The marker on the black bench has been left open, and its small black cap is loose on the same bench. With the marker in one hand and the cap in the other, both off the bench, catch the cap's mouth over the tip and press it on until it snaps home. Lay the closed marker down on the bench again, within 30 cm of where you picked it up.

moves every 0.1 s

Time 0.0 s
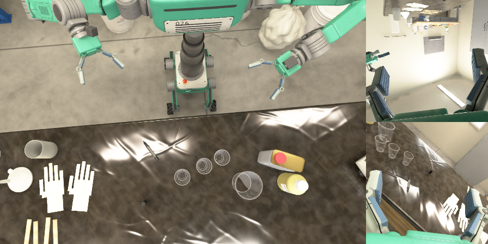C580 R435666314544534417420472447116e351692399 L567680314420525446559515420116e672672403

R500498501 L500499501
B502497500
B506490500
R500499501 B511480500
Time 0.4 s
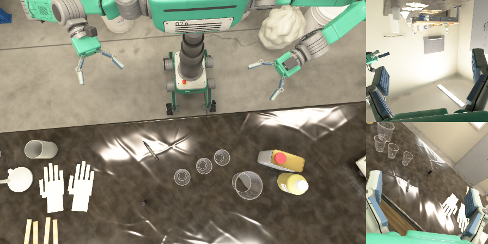C580 R434665313544534417421471447116e350692398 L567680313420525446559515420116e670672401

B517470500
B523461500
B528454500
B531448500
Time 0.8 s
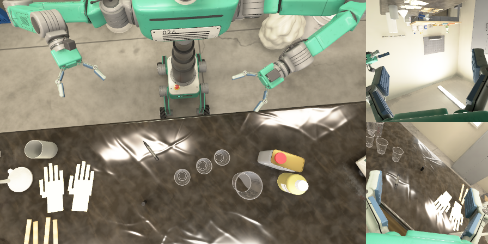C580 R417666301544534417420472447116e335692390 L550680301420525446559515420116e655670390

B534444499
L500498502 B536441499
R500499501 B536441500
B535442500
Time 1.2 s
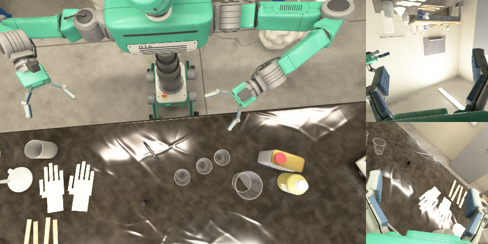C580 R393666284544534417420472447116e313692372 L526680284420525446559515420116e633671374

B533445500
B531449499
B527455499
B523462500
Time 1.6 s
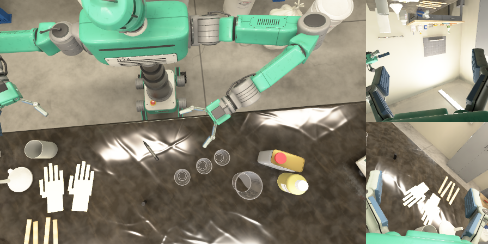C580 R372666270544534417420472447116e292692357 L505680270420525446558515420116e613672360

B517471500
B511481500
B505491500
hold
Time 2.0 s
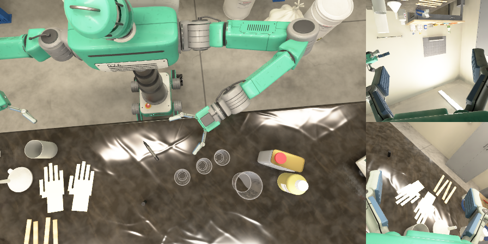C580 R366666266544534417420472447116e284692350 L499680266420525446558515420116e605673355

hold
hold
hold
hold
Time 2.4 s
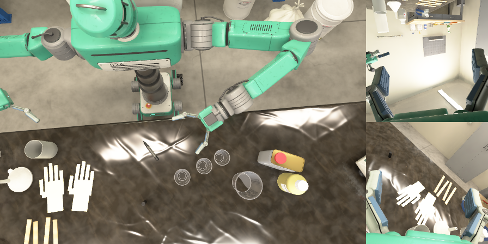C580 R368666266544534417420471447116e284692351 L501680266420525446558515420116e605673355

hold
hold
hold
hold
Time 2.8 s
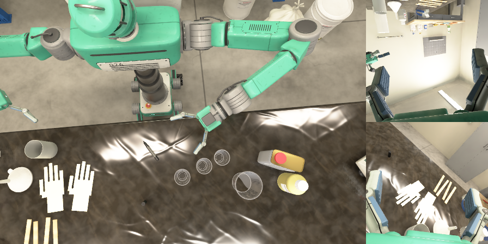C580 R367666266544534417420472447116e284692352 L500680266420525446558515420116e604672354

R513502491503499502493 L495502500497500493492
R525506482505498503487 L489505500494501486485
R532510475507497504500e512492444 L485508498492502482500
R532512475506497504480 L485511498493502481479
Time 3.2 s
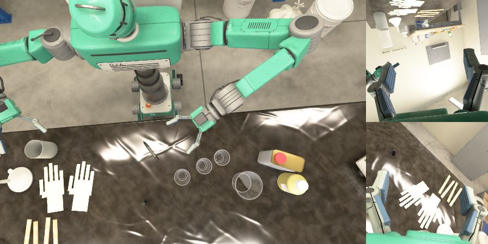C580 R377670258545542421423473442096e287690336 L495683265425536445558497419097e601663352

R532512477506497504500 L484511501493503481500
R532515477506497504494 L484511502493503482493
R532516475506498504500 L484513500493504482500
R532518475506498504493 L484514500494504482492
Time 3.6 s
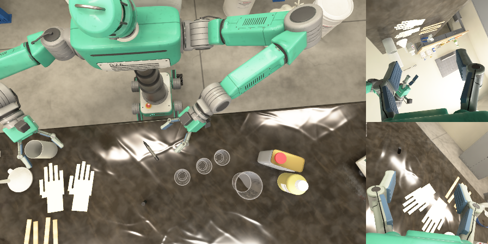C580 R390676247545552427427474437086e295687317 L488689265433550445550475417081e591647348

R532519476506497504500 L484516501495505482500
R532520476506497504494 L484517501495505482493
R532521476506497504500 L484518501495506482500e464470486
R532522476506497504493 L484518500495507482492
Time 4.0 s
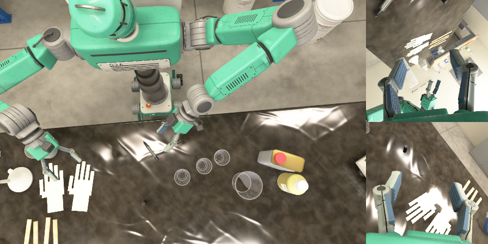C580 R403686237544561434432475431072e306687302 L481697264444562446534458416066e577634343

R531523477506497504500e529506468 L485519501496507482500
R531523477506497503494 L485520501497507482493
R530524477506497503500 L485520501497508482500
R530525478506497504493 L485521501497508483492
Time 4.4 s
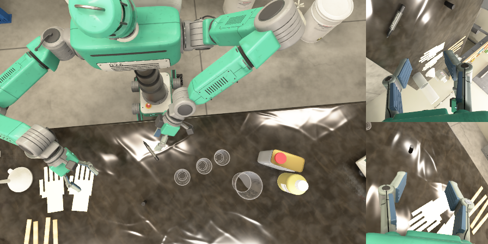C580 R416697227544569443436479426059e318688290 L475706264456573448512448416051e562626335

R529525479506497504500 L486521501498508483500
R528525479506496503494 L487521501499509483493
R527525480506496503500 L487521501499510483500
R526526480506497503493 L488522500499510483492
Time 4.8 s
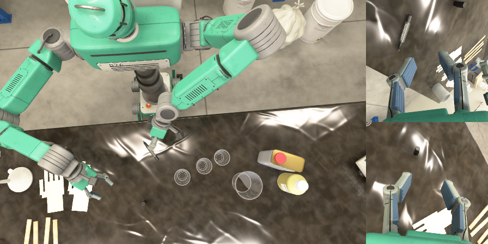C580 R428708218542577452441483421046e331690281 L469715263468582452488447416035e548623328

R525525482506497503500e533509483 L489522501500510483500
R524524482506497503500e533510484 L489521501501510484500e469506479
R523524483506497504500e534510486 L491521500501510484500
R522523484506497503500 L491521499502511484500
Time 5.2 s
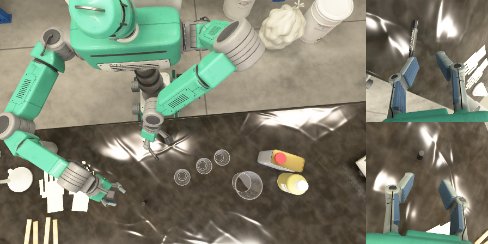C580 R438719210540583461446488417043e344693275 L465725263482589457463454419031e535625320

R521524486506496503500 L492521500503511484500
R520522487506496503500 L493520500503511484500
R518522489506497503500 L495519500503511485500
R516521490506497503500 L495518499504511485500
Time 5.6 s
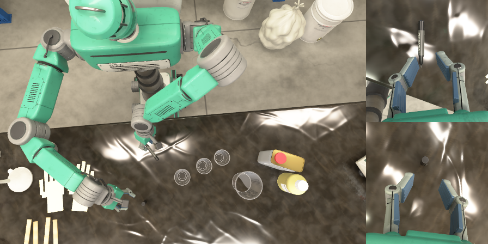C580 R446729204538588472451494413043e358696271 L462734262497593464442469425031e525630312

R515519492506497503500 L497518498504512485500
R513518493506496503500 L498518498505512486500
R511518494505497503500 L500518498505511487500
R510517496504498503500 L500517498505509489500
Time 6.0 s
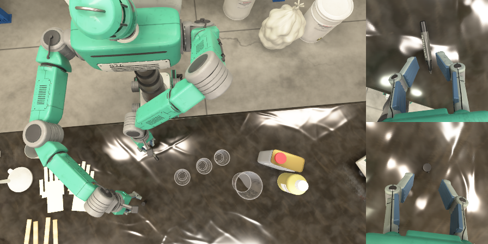C580 R451738200535592481455499411043e370698270 L461742261510595471426488434031e517636305

R506510498502499502500 L501511499
R502503500
hold
R500498503500500500500
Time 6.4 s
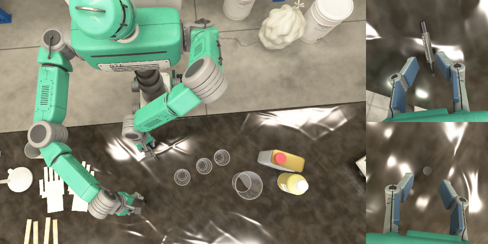C580 R452740200535592483456500410043e373699269 L461744260512595472424491436031e515639302

L500498501500501500500
hold
R500497501 L501499501500500500500
R500496502
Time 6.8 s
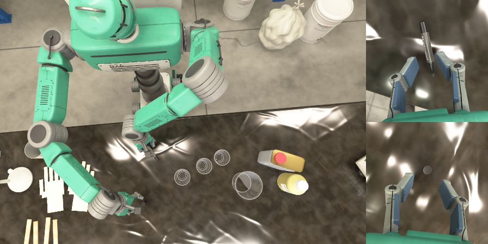C580 R452739200535592483456500410043e373699269 L461744260512595472423491436031e515639302

hold
hold
hold
R505512500 L501511497e493507494
R509524498 L501523494e489513489
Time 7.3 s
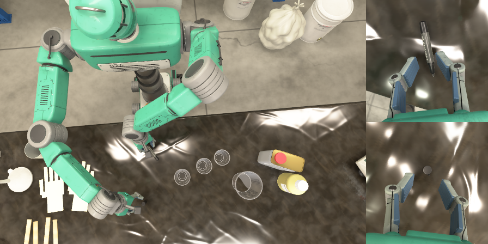C580 R452741200535592483456500410043e374699269 L461745260512595472423491436031e514640302

R510528496 L502526492e490517487
R509521496 L503521493e494515489
R507515499 L503515496499500500500e496513491
R505508500 L502510499
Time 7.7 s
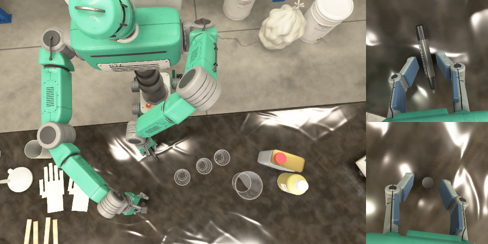C580 R456751198535592483456500410043e379704270 L462755257513595472423491436031e511645298

R502504501 L501504500
hold
hold
R500498501499500500460 L501499501500500500469
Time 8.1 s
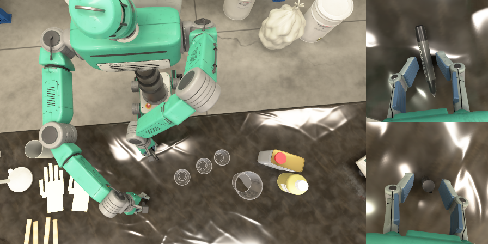C580 R456753198535592483456500410043e380705270 L462756256513595472423491436031e511646297

R500498501499500500460
R500498502500500500460
R501498502500500500460
R501498501500500500477
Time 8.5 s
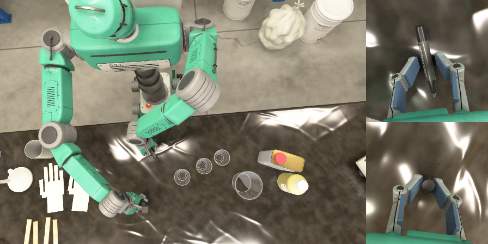C580 R456752198535592483456500410017e379705270 L462756256513595472423491436020e511646297

hold
L500499501
hold
hold
R500499502
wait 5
L500498502
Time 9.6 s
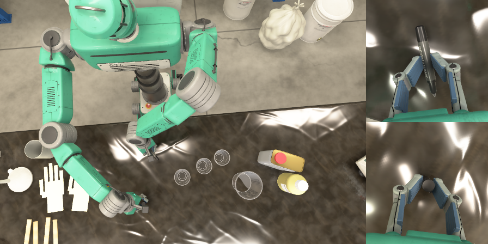C580 R456752198535592483456500410017e380705270 L462757256513595472423491436015e511646297

hold
hold
hold
R500482504499500499500 L501484497500500501500
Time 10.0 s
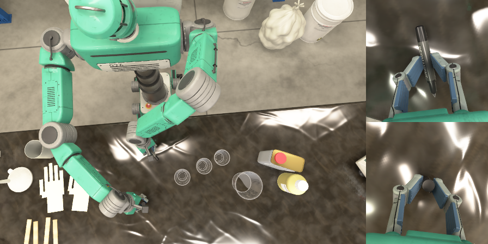C580 R456752198535592483456500410017e380705270 L462756256513595472423491436015e511646297

R499465507498501498500 L502470492500499503500
R497453512495503495500 L504461485501498509500
R497452517492505491500e464492501 L505463479502496514500
R496452520491505489500 L506466471503495516500
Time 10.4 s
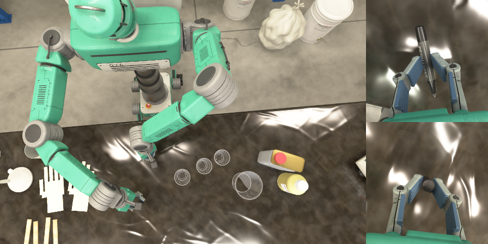C580 R455734203542587473451496413017e368699270 L463741249500596474428482433015e523643299

R495453522491505488500 L506469466503495516500
R495454524491505488500 L507470464503496516500
R495455526491505488500 L507471462504496516500
R495455527491506488500 L507472460505495516500
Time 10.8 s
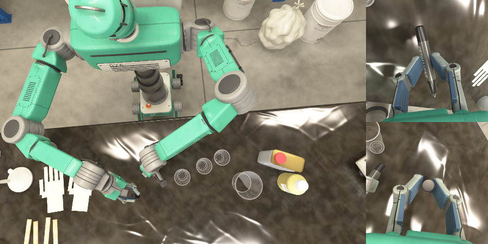C580 R452715213553574458444494418017e352696272 L466729233480596479438471427015e539650297

R495458527491505487500e474500508 L506474460505495516500
R496462526491505487500 L506475461505495516500
R496467523491505487500 L505477464505495516500
R499472519491505487500 L503480469506495516500
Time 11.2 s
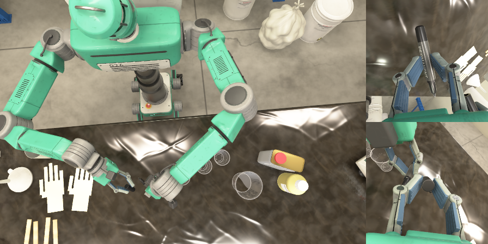C580 R450701223561557445436495423017e341695276 L468720217459590484451464421015e544661292

R501479515491504487500 L501482476507496516500
R503488508491504486500 L499484485507496516500
R504495503491504487500 L498487493507496515500
R503499501494503492500 L499492498504497510500
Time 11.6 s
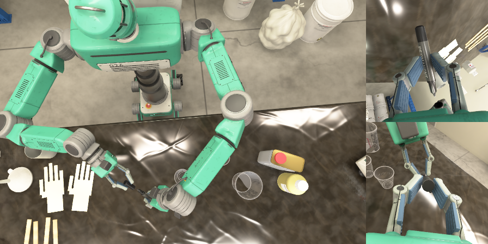C580 R451697225567538436431498428017e337701278 L468714211442581490464463414015e544670289

R502499501497501497500
L500497502
hold
hold
hold
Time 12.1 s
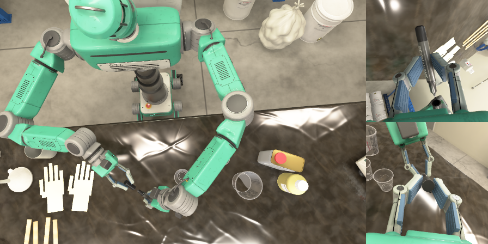C580 R451697225567536435431498428017e337702278 L468714211440580490465463414015e545671289

R504503498
R508508495
R510511493
R509510492
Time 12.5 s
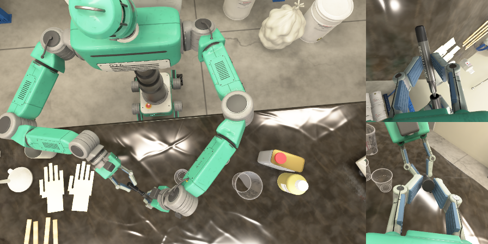C580 R454700223567536435431498428017e339704277 L468714211440580490465463414015e545671289

R509510494
R508510494
R507509494
R507508494
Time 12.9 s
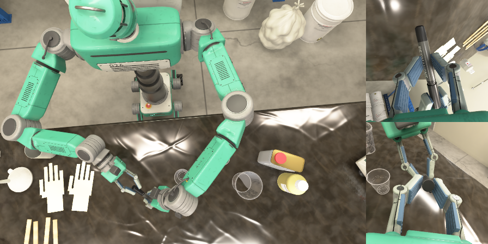C580 R457704220567536435431498428017e342706276 L468714211441580490465463414015e545671289

R506507495
R506507496e508509498
R504506497e508508498
Re504505499
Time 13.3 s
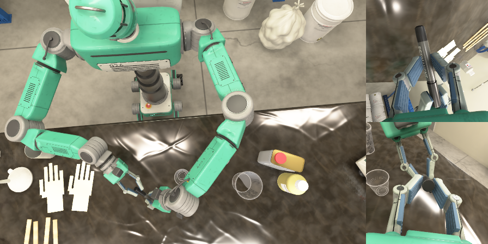C580 R459706218567535435431498428017e344708276 L469715210441580489465463414015e545671289

hold
hold
R499499502 L495494505
R495494506
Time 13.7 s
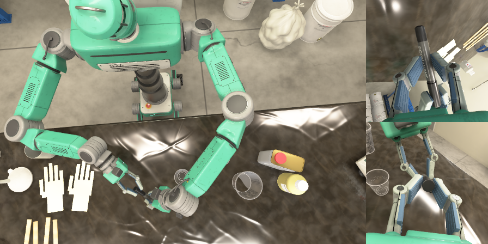C580 R458705219567536435431498428017e343708276 L468715210441580490465463414015e545671289

R496493506
hold
hold
R500498502
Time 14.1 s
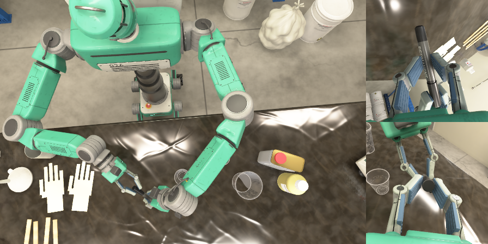C580 R457704220567536435431498428017e342707276 L468714211440580490464463414015e545670289

R500498502500500500527
hold
hold
hold
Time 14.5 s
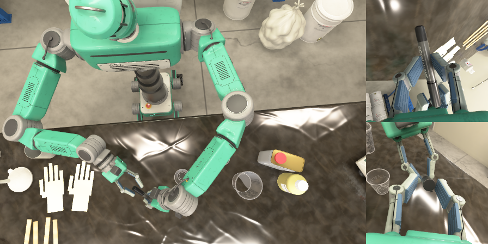C580 R457704220567536435431498428042e342707276 L468714211440580490465463414015e545671289

R499498502
hold
R499497502
R494493507
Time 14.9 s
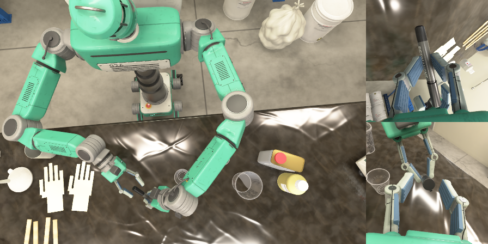C580 R457704220567536435431498428044e342707276 L468714210440580490465463414015e545671289

R488488513 L501499503499501499500
R485486516 L501500509496504495500e499493503
R486486515 L503501516492508491500
R487488514 L504504521490510489500
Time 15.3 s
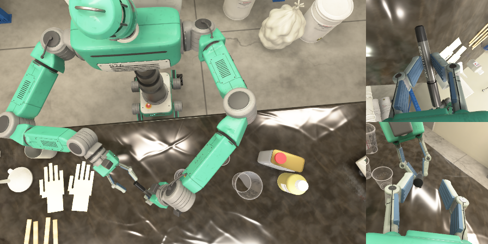C580 R451699226567536435431498428044e337704278 L469715214447584488455460420015e546667291

R487490512 L504508523490510488500
R487492511 L503511524491510488500
R487492510500500500514 L503513526491511488500
R487493510 L502516528492511488500
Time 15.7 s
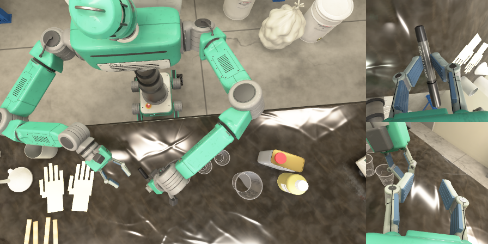C580 R445696230567536435431498428044e331702281 L470721224459590483437459434015e550661294

R488494509500500500528 L502519528492511488500
R487495509 L502521528493511487500
R487496509500499500540 L502521528493512487500e492487504
R487496508500499500534 L501523528494512487500
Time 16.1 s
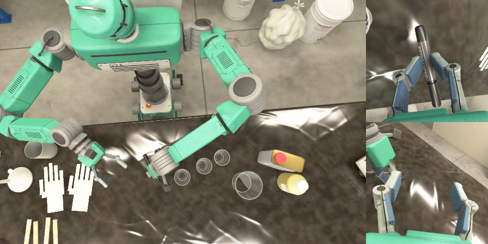C580 R439695233567536435431498428087e325701284 L470730236473594479420466450015e549655297

R487496508500500500524 L500524527495512487500
R487496508 L500526525495511487500
R487496508500500500516e490503508 L501526523495511487500
R488496508 L501526521496512487500
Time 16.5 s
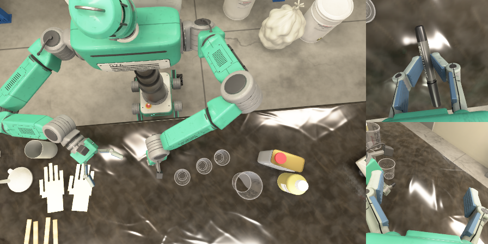C580 R434694236567536435431498428116e320701288 L470741245487596476408479466015e543651298

R488497508 L501526518497512487500
R488496508 L501528515498509489500
R488496508 L501527511498506492500
R490495508 L501522508
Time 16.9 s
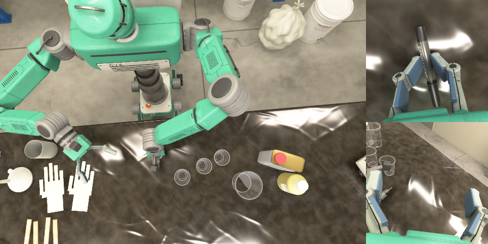C580 R428693239567536435431498428115e315701292 L470753251498596474403492478015e535651295

R493496506 L501515505
R497497504 L501507502
hold
hold
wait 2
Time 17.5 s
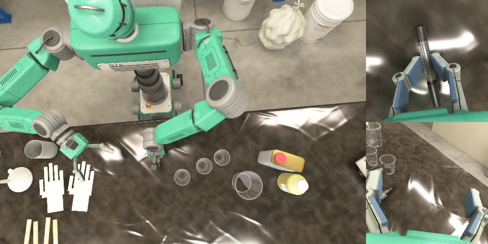C580 R426692240567536435431498428115e313700294 L470756251498596474403492478015e533653294

hold
R502498501
hold
R502499501
hold
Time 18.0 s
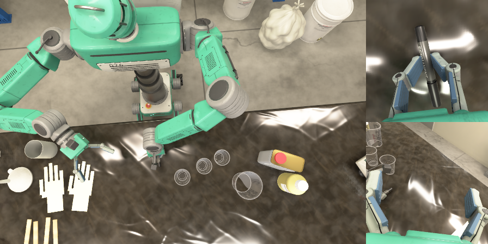C580 R427692240567536435431498428115e313700293 L470756251498596474403492478015e533653294

hold
L501500501500500500529
hold
hold
hold
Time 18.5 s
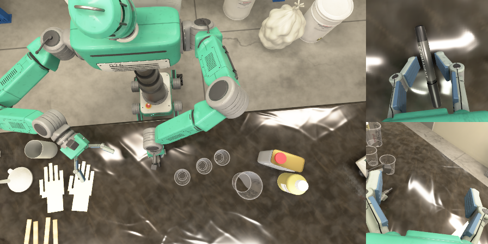C580 R427692240567536435431498428115e313700293 L470756251498596474403492478041e533653294

hold
hold
L501496502
L502488504
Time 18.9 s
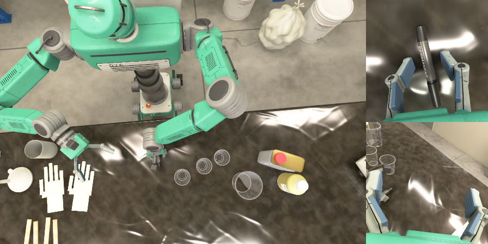C580 R427692240567536435431498428115e313700293 L470756251498596474403492478044e533653294

L502477507500500500526
L501464511
L502454513500501500540
L502453513500501500540
